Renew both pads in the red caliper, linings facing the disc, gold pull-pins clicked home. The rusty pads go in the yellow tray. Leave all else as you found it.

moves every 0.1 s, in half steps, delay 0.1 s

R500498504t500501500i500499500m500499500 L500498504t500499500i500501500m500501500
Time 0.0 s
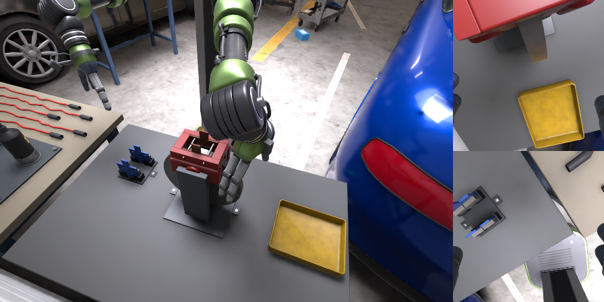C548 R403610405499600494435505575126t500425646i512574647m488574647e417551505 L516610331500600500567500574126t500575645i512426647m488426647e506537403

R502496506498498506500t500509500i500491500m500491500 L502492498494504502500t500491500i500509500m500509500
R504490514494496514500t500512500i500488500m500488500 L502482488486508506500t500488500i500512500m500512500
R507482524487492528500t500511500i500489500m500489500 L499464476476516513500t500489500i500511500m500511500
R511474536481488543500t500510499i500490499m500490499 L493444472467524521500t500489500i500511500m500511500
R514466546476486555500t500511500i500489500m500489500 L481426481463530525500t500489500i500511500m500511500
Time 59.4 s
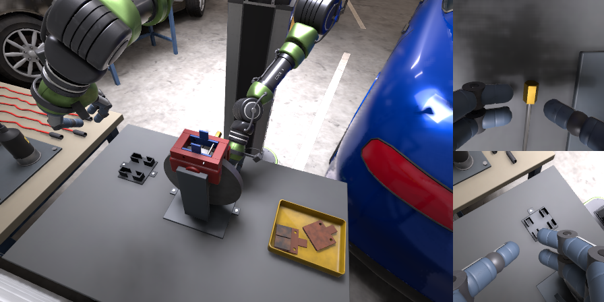C548 R429582346474584547574487566017t500482645i512517647m488517647e465533418 L510663368496600492459491409026t500522629i512479631m488479631e568556438

L498516500
L500512500
hold
hold
L500500502
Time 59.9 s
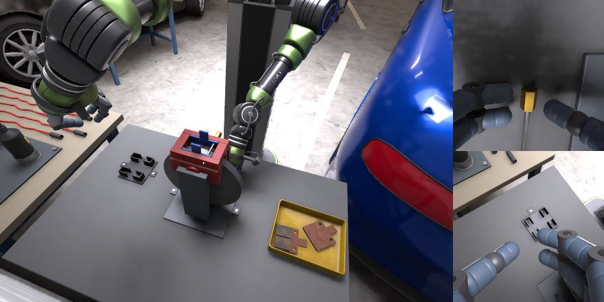C548 R429582346474584547574487566017t500482645i512517647m488517647e465533418 L510666368496600492459491409026t500522629i512479631m488479631e565555435

hold
hold
hold
L500500502
L500504502
L500508502
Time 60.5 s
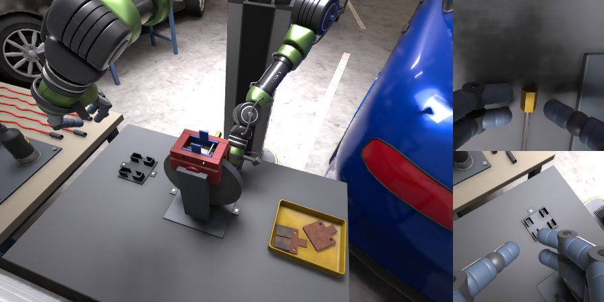C548 R429582346474584547574487566017t500482645i512517647m488517647e465533418 L510667368496600492459491409026t500522629i512479631m488479631e565555435

L500510500
L500510500
L500510500
hold
hold
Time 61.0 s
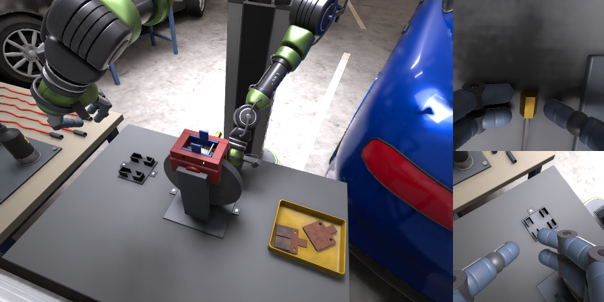C548 R429582346474584547574487566017t500482645i512517647m488517647e465533418 L510669368496600492459491409026t500522629i512479631m488479631e563555433

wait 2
Lt500496500i500504500m500505500
Lt500495500i500505500
Lt500495500i500505500m500505500
Lt500495500i500505500m500505500
Lt500495500i500505500m500505500
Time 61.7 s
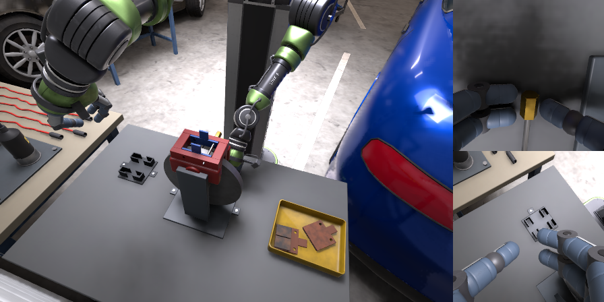C548 R429582346474584547574487566017t500482645i512517647m488517647e465533418 L510669368496600492459492409017t500517629i512483631m488483631e563555433

Lt500495500i500505500m500505500
Lt500499500i500501500m500501500
Lt500498498i500502498m500502498
L500500502t500496496i500503497m500503497
Lt500494496i500504497m500504497
